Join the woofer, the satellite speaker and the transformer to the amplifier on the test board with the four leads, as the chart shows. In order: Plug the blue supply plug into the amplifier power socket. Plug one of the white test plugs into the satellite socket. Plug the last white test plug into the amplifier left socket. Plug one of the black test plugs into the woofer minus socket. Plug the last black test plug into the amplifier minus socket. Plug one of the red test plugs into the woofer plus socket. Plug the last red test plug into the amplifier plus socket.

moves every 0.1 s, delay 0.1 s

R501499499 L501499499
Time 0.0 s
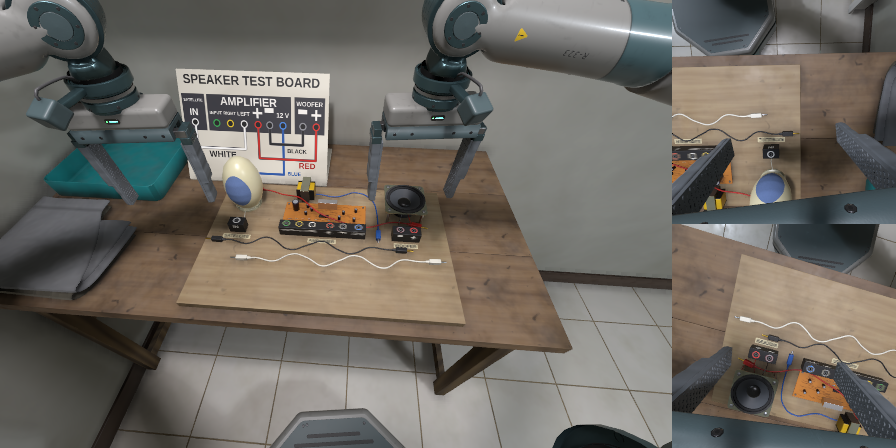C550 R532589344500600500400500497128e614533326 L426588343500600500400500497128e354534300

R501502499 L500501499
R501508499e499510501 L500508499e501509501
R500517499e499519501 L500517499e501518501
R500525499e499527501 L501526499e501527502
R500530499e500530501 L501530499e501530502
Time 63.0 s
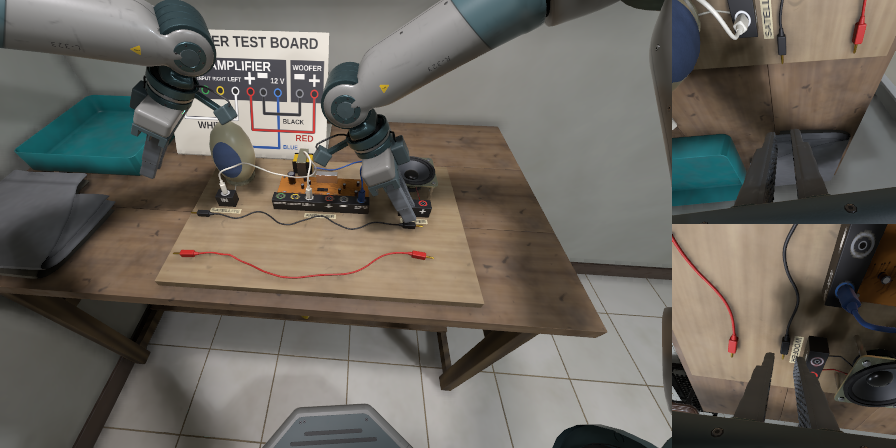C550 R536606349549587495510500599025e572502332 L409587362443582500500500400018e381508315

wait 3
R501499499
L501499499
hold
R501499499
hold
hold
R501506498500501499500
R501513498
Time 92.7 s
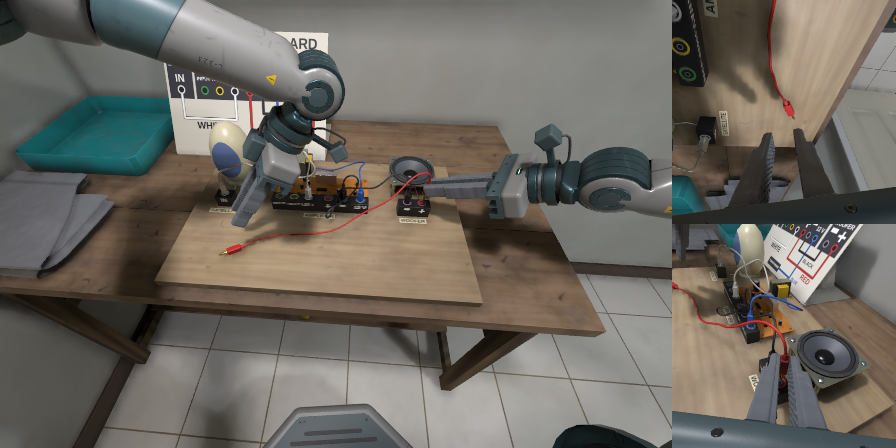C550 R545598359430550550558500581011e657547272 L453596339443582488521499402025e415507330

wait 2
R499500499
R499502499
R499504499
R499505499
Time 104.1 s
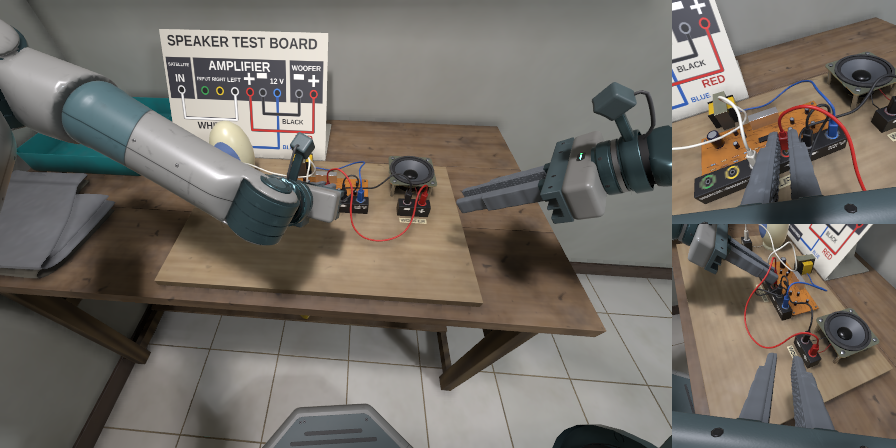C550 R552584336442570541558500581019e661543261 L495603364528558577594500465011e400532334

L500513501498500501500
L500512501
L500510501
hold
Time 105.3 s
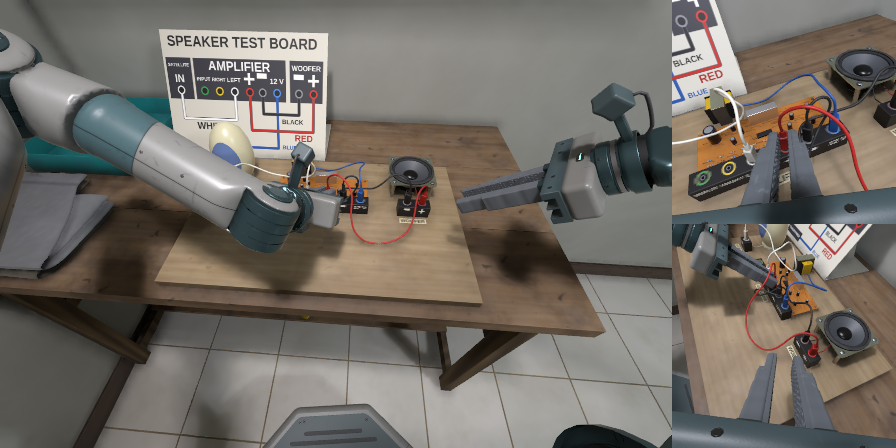C550 R552584336442570541558500581019e661543260 L495605363528557577594500466011e400534334

L499496498501500500510
L499497498501500500508
hold
L499500499
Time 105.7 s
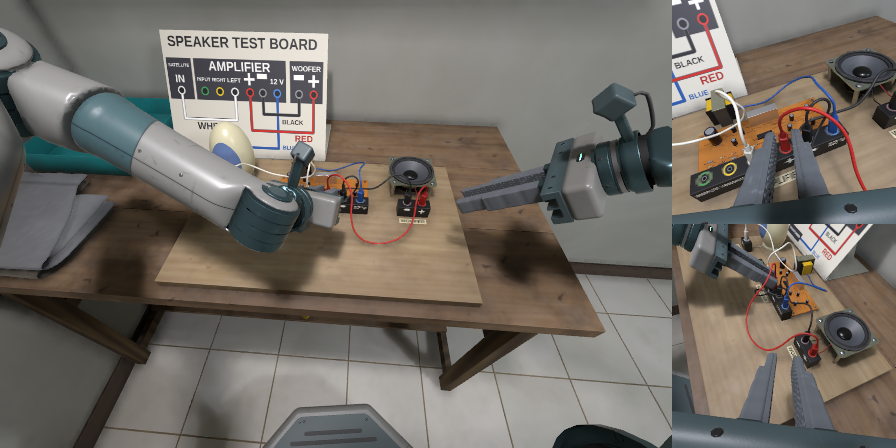C550 R552584336442570541558500581019e661543260 L495604363528557577594500466019e401534334

L499499498
L498497496
L496493491e499494498
L494489487e497490497
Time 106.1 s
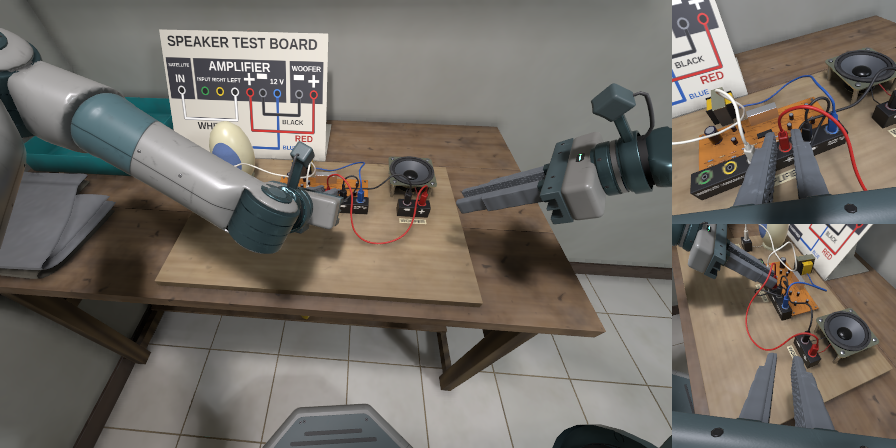C550 R552584336442570541558500581019e661543260 L494603362528557577594500466019e400533334

L493485483e498488496
L493483481e498488496
L494486483e499490497
L496490489e499492498
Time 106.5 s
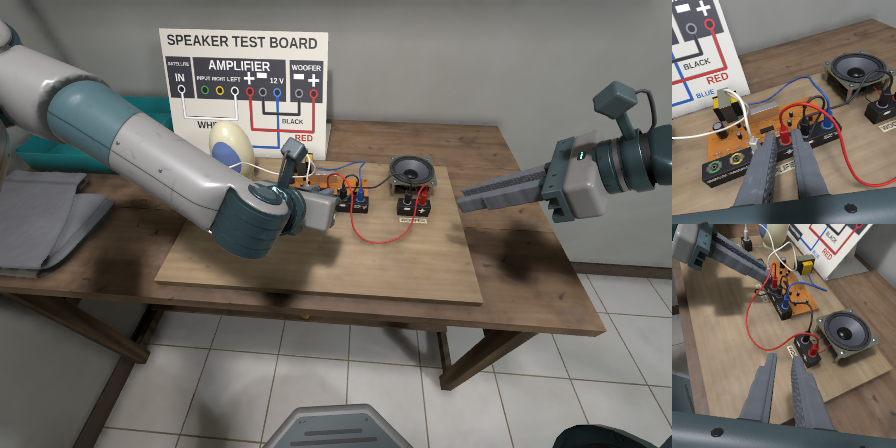C550 R552584336442570541558500581019e661543260 L492598356528557577594500465019e400528333

L497494494
L498497497
hold
hold
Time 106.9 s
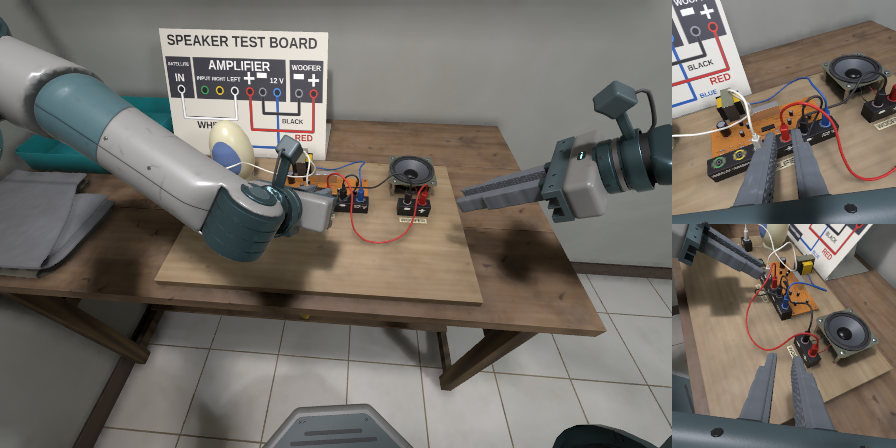C550 R552584336442570541558500581019e661543260 L492597355528557577594500466019e399527332

hold
R499499499500500500540 L497497499499502501500
R499499499500500500540 L494494498497504502500
R499499499500500500521 L488488496493508503500
L483483494490511505540
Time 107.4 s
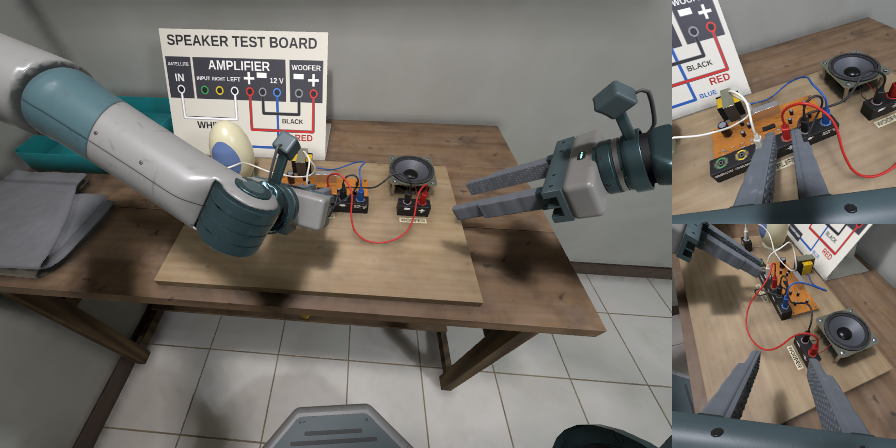C550 R552584336442570541558500582060e661543260 L489595355531561573592501460019e395524329

L478478493487514506540e452457458
L476476492486515507527e454453453
L475474491485516507500e460452450
L475473491485517508500e469455451
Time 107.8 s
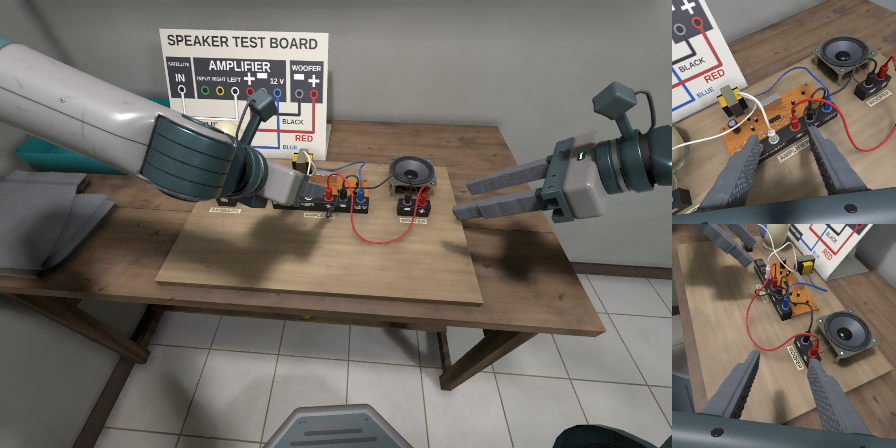C550 R552584336442570541558500582060e661543260 L482588353535573558584502446060e379509315

L475472491486517509500e477460456
L476472492487517510500
L478474492488516510500
L480477492488514509500
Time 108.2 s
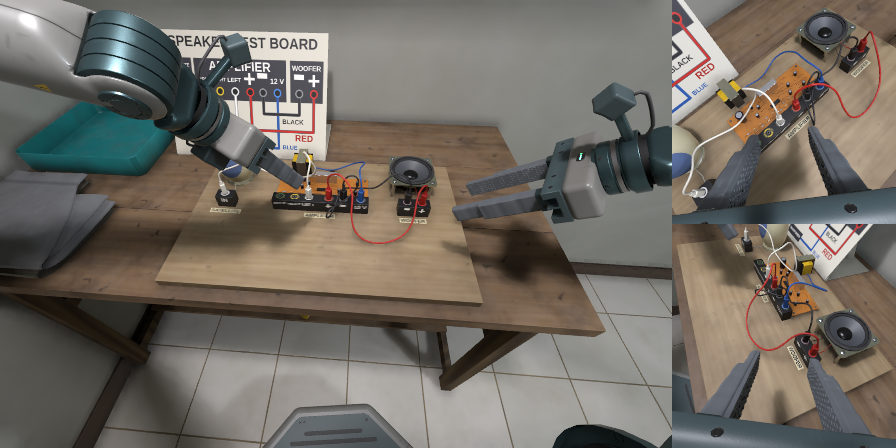C550 R552584336442570541558500582060e661543260 L474579351535585539572502431060e372497302

L484483493491511507500
L489488494493509505500
L493494496
hold
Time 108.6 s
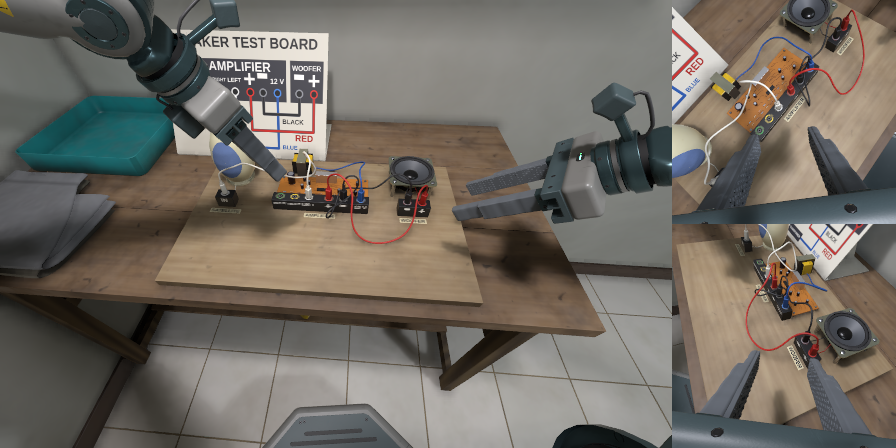C550 R552584336442570541558500581060e661543260 L470575349533590527564500423060e370496299

hold
L499499499
hold
hold
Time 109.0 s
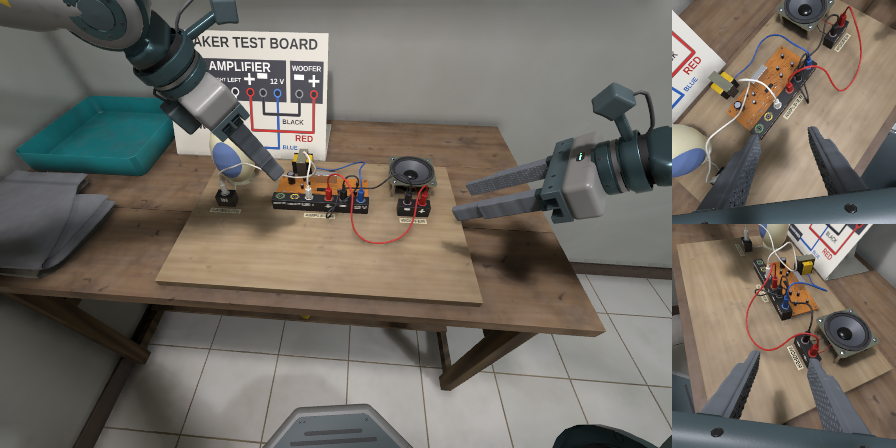C550 R552584336442570541558500581060e661543260 L469575349533591527563500423060e370496299

hold
hold
hold
hold
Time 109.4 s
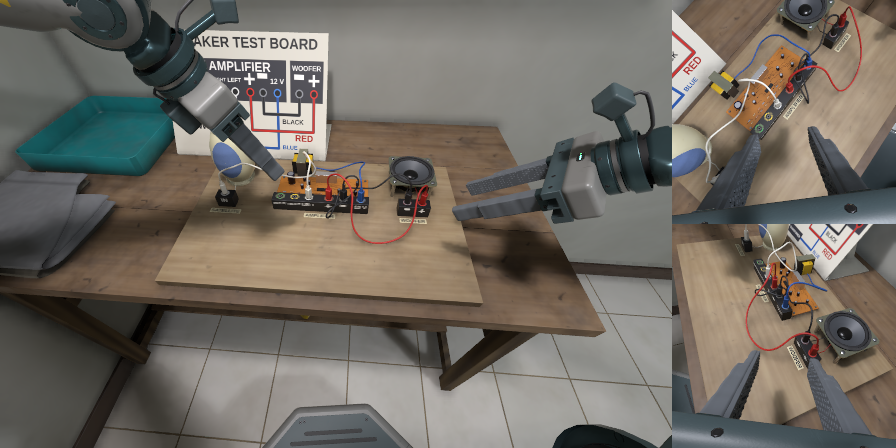C550 R552584336442570541558500581060e661543260 L469575349533591527563500423060e370496299

done
